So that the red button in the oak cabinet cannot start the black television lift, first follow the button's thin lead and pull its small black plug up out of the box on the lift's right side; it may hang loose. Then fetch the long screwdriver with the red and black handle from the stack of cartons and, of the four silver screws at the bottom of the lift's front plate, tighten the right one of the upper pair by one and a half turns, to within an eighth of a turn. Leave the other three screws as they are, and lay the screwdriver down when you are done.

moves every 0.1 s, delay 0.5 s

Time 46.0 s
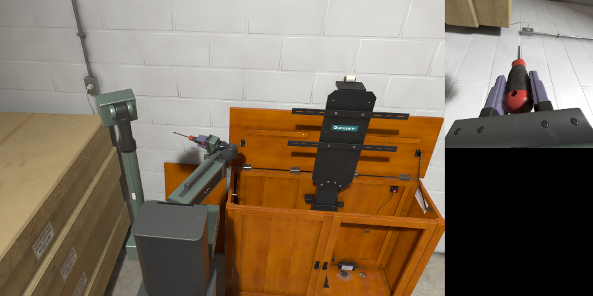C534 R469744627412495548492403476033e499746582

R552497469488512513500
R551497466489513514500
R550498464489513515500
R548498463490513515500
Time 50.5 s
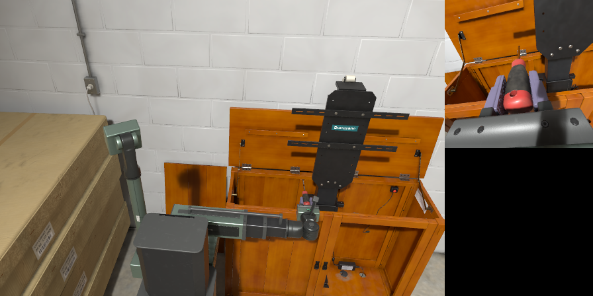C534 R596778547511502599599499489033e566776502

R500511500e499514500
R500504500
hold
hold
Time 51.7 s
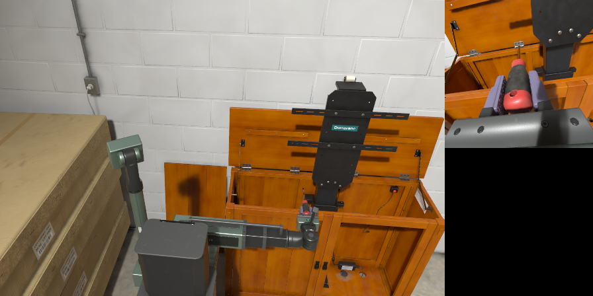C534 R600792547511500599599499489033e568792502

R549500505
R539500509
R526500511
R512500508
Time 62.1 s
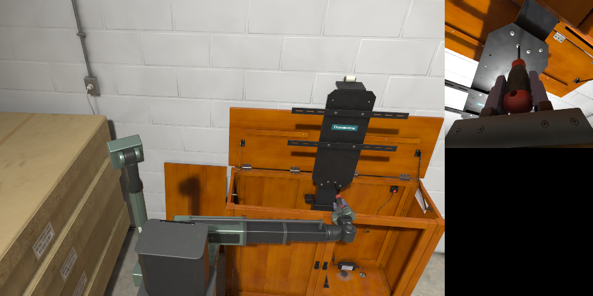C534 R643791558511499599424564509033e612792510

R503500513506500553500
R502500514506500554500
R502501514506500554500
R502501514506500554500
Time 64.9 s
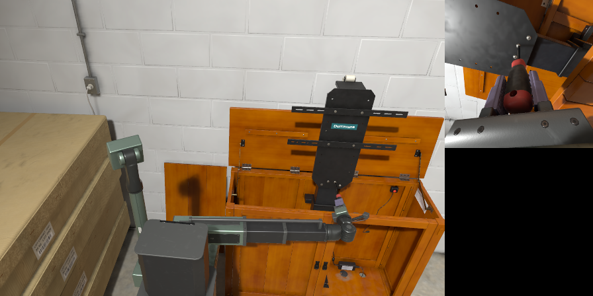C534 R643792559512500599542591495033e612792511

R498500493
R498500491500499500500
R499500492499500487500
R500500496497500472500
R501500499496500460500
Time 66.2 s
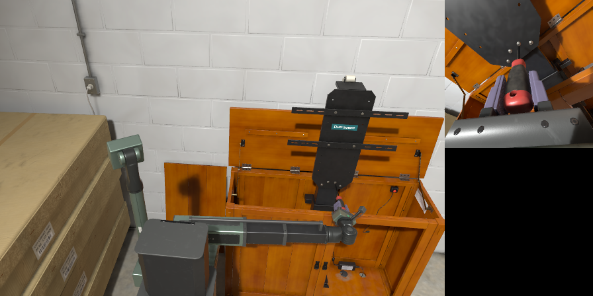C534 R642792555511501599589544490033e612792508

hold
hold
hold
hold
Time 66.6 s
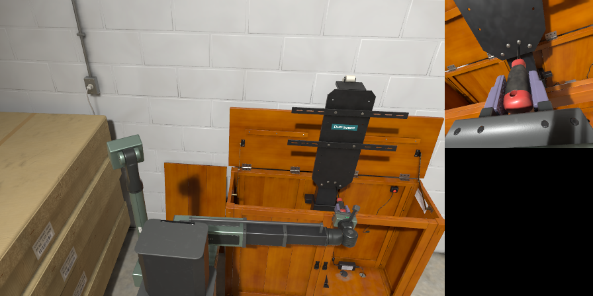C534 R642792551511501599599509489033e612792504

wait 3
R500498500
R500494500e500495500
R499489500e500490500
R499484500500500499500e500485500
R500479500e500481500
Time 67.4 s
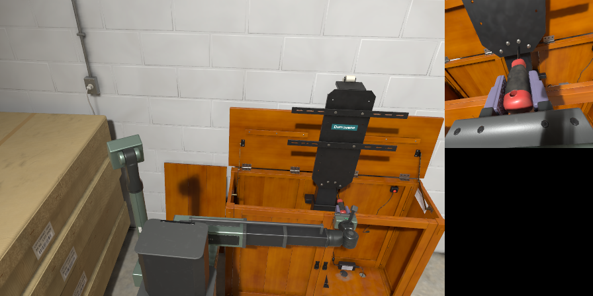C534 R642792549511501599599500488033e612792503

R501474500e501479500
R500472500e500478500
R500473500e500479500
R500473500e500479500
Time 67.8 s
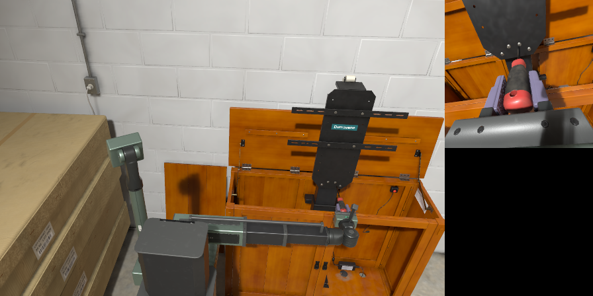C534 R642789550511501599599500488033e611789503

R500475500e500479500
R500476500e500479500
R500474500e500479500
R500474500e500479500
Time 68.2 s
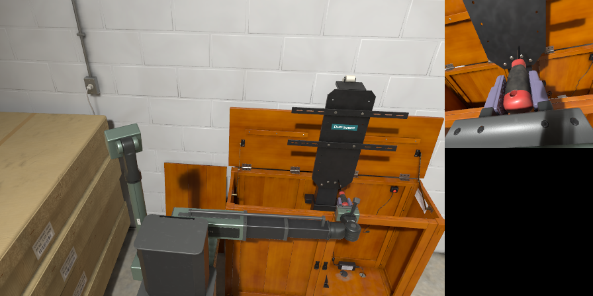C534 R642778550511499599599500489033e611780503

R500476500e500479500
R500475500e500479500
R500474500e500479500
R500475500e500479500
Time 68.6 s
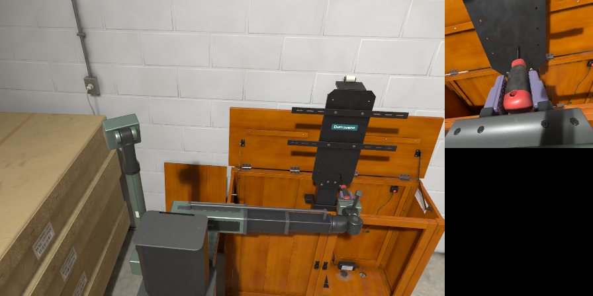C534 R642768550512499599599500488033e611770503

R500475500e500479500
R500475500e500479500
R500476500e500479500
R500478500e500479500
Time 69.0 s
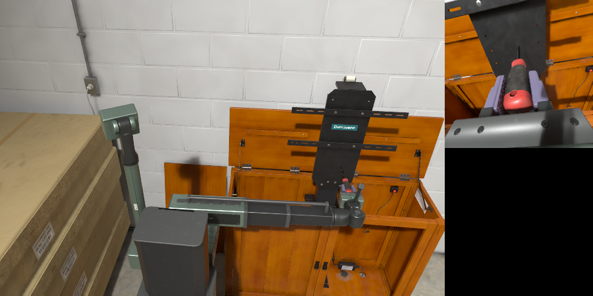C534 R642758550512499599599500488033e612760503

R499483500e500481500
R499490500e500488500
R500496500
hold
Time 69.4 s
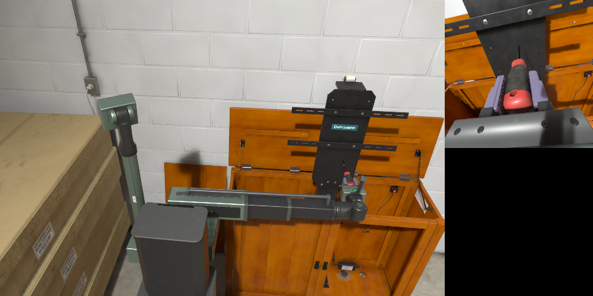C534 R642748550512499599599500488033e612750503

hold
hold
R485499497
R467499494
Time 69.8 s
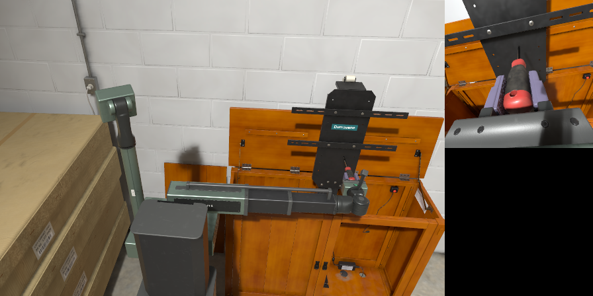C534 R642742550512501599599500488033e611742503

R452499493
R444499494500499500500
R440499497501497500500
R438499501500496500500
R438500505500494500500
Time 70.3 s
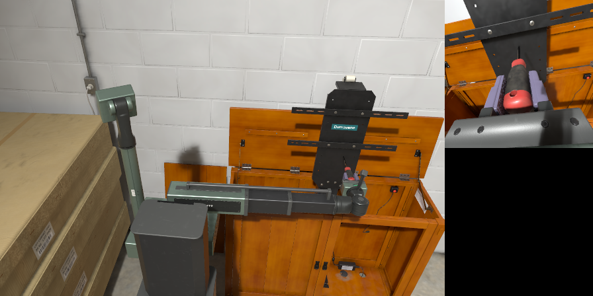C534 R641742549511501599599500489033e609742503

R438499507500493500500
R439499508500492501500
R438500511500491501500
R441500518500489500500
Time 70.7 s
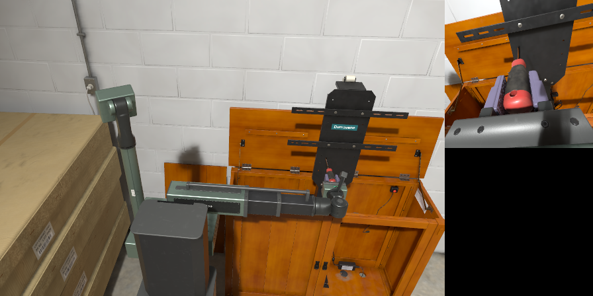C534 R616742546510500599599500490033e586742501

R444499525500488499500
R448499533500487500500
R451499540500485500500
R455500544500484500500
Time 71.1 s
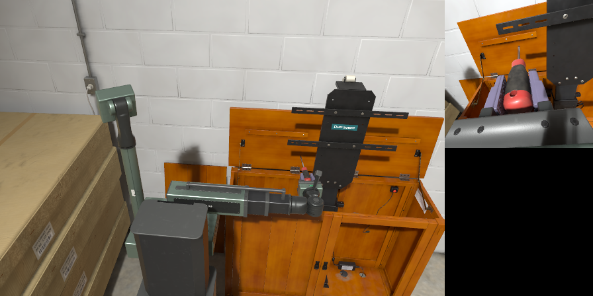C534 R592742549503500600600500497033e563742503

R458500545500484500500
R459499546500484500500
R459499546500484500500
R458499544500485500500
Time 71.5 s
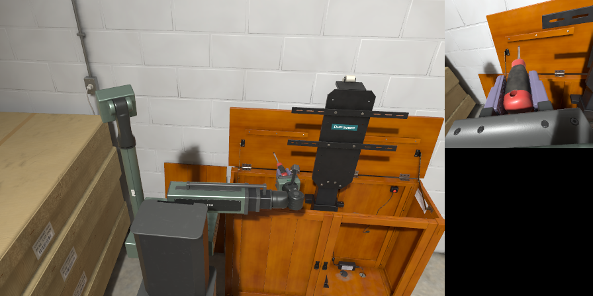C534 R563742560484500599599500516033e546742512

R457499543500485500500
R455499541500485500500
R453500539500485500500
R451499537500485500500
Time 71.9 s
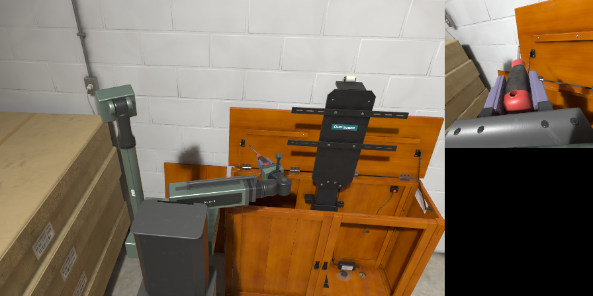C534 R544742580461500592592500539033e538742530

R450499535500486500500
R448499532500487500500
R447499530500488500500
R445499527500488500500
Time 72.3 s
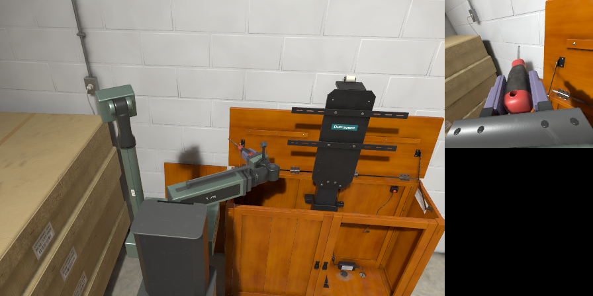C534 R524742599441500581581500559033e530742548

R444499525500488500500
R443499522500489500500
R442500520500490500500
R441499517501491500500
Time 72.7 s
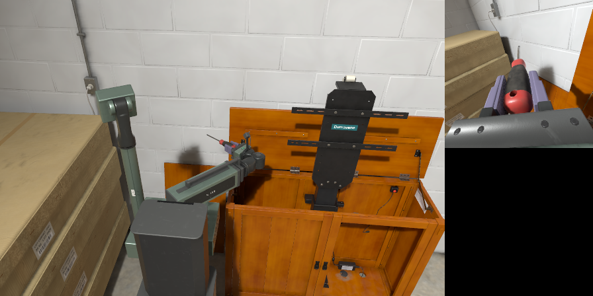C534 R502742614425500566566500575033e519742565

R441499514501491500500
R440500512500491500500
R440500511500492500500
R440499511500492500500
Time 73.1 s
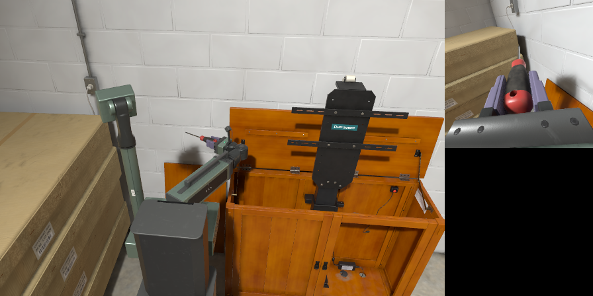C534 R480742623416500554554500584033e504742579

R440499510500492500500
R439500510500493500500
R439500510500494500500
R440500510500494500500
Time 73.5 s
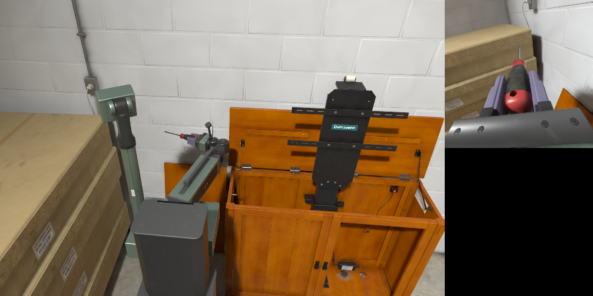C534 R450742631408500540540500592033e486742588

R440499510500495500500
R439499509500495500500
R439500508500496500500
R439500508500497500500
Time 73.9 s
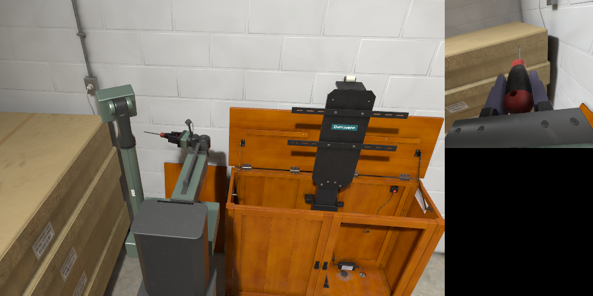C534 R427742634405500530530500595033e468742596

R438500507500497500500
R438500505500497500500
R438500503500497500500
R438500501500497500500
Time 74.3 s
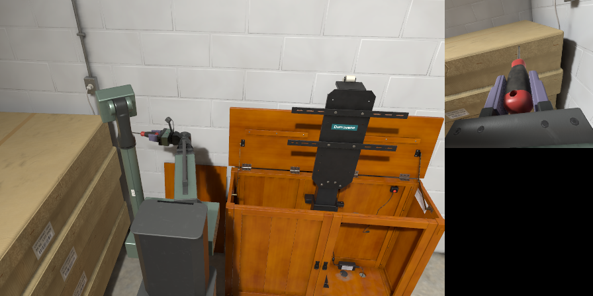C534 R397742639402501521521500598033e448742604

R438500498500498500500
R438500494500498500500
R439500491500497500500
R439500488
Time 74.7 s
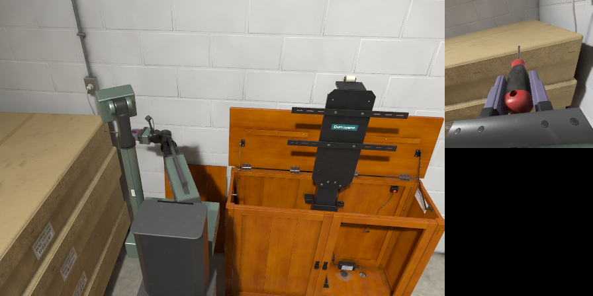C534 R370742641401501517517500599033e426742610

R439500486500498500500
R440500482500498500500
R443500481500498500500
R454500483500498500500
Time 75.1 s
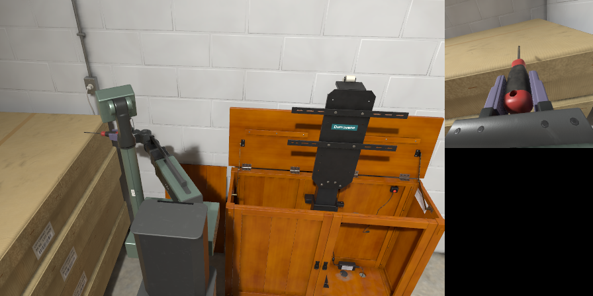C534 R343743640401501513513500599033e404742612

R467500487
R480502493500499498500
R488505498500499497500
R490508501500500495500
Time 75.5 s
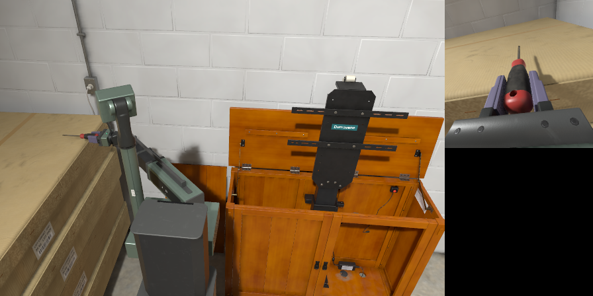C534 R320743635401502510510500599033e381742610

R490509501500500494500
R494506500
hold
hold
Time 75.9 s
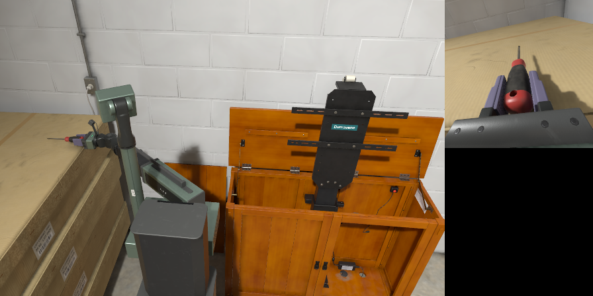C534 R302743628400503508508500600033e368742606

hold
R497502501499500499500
R495503501499500498500
R497503500
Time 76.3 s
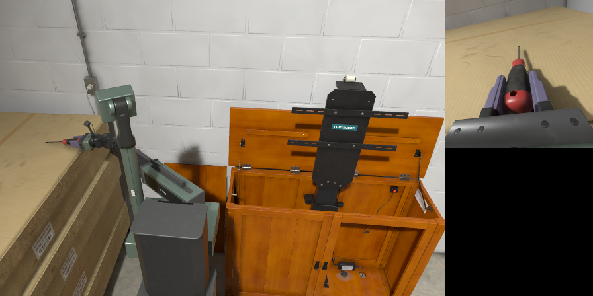C534 R298747628401510508508500600033e364742607

hold
R500500500500500500500
hold
hold
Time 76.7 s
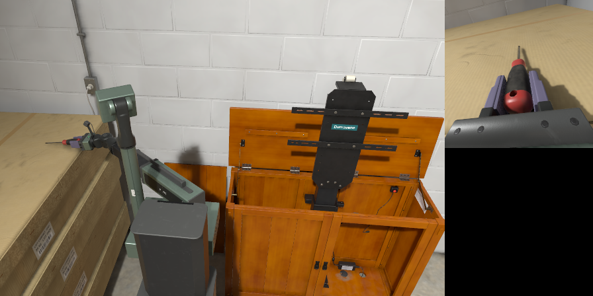C534 R297747628401511507508500600033e364742607

hold
R500499500500500500529
hold
hold
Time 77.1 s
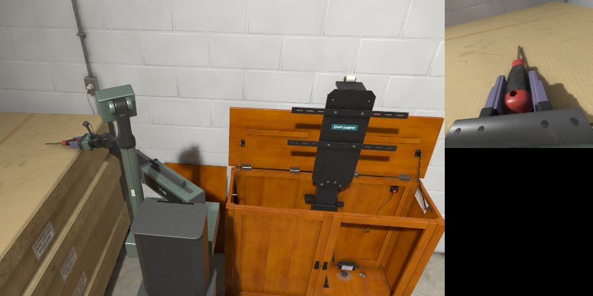C534 R297748628401512507508500600033e363742607

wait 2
R500500500
R506500499500500500518
R516500499
R528498498500500501500
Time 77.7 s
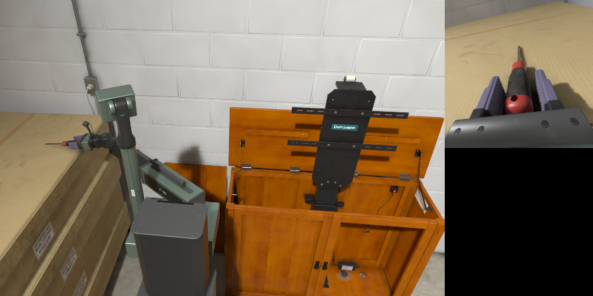C534 R297748628401512507508500600057e363742607

R536495497501500502500
R540492497501500504500
R540489496500500507500
R535489497500500507500
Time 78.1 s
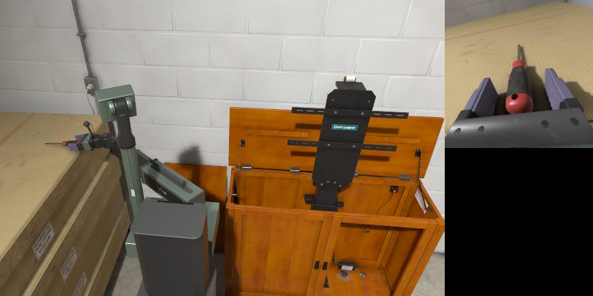C534 R299748628401512508508500600080e364742607

R527491498501500505500
R516494499501500503500
R507497500
hold
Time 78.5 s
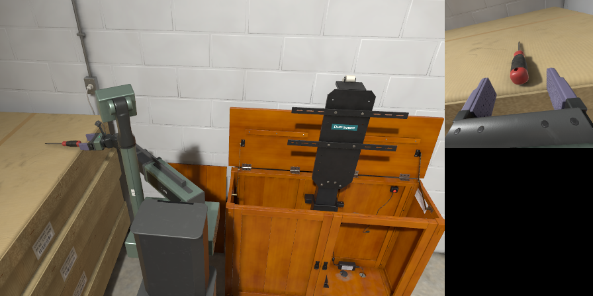C534 R315745627401507508508500600080e378742605

hold
hold
hold
hold
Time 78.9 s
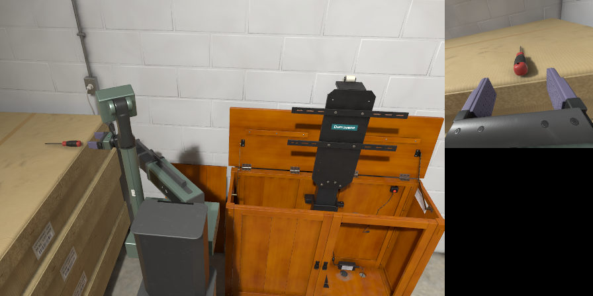C534 R325742626400500508508500600080e389742603

hold
hold
hold
hold
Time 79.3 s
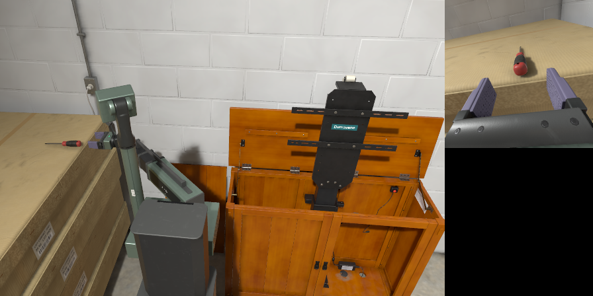C534 R325742626400500508508500600080e389742603

hold
hold
hold
hold
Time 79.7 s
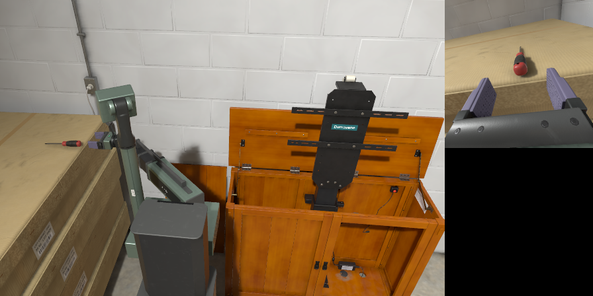C534 R325742626400500508508500600080e389742603

done
